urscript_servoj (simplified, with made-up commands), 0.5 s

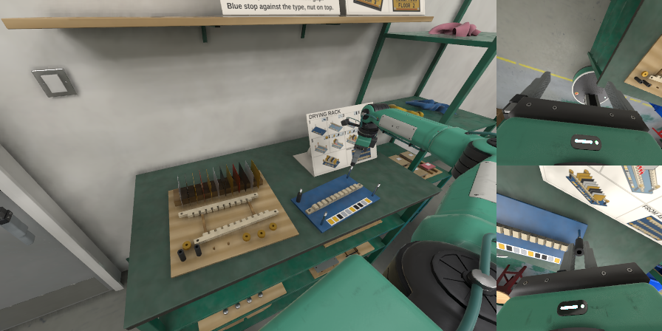R joints 85 86 -92 63 -87 83 -48, 458 -807 128, 1 0 -100, 44 -90 0, 17. L joints 98 55 -87 107 97 -98 53, 553 287 264, 0 0 -100, 0 -100 0, 110. Torso joints 624. Base. Head -32 38. Camera 128 -47 627, 67 -41 -62, -53 -85 0
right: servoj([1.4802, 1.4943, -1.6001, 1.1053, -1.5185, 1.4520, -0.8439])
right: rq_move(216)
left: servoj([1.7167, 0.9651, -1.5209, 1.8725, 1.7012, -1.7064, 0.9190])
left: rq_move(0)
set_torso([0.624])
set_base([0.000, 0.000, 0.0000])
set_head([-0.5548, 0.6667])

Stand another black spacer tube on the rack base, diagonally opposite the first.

right: servoj([1.4628, 1.4940, -1.6066, 1.1056, -1.5085, 1.4299, -0.8446])
right: rq_move(237)
set_base([0.000, 0.000, -0.0002])
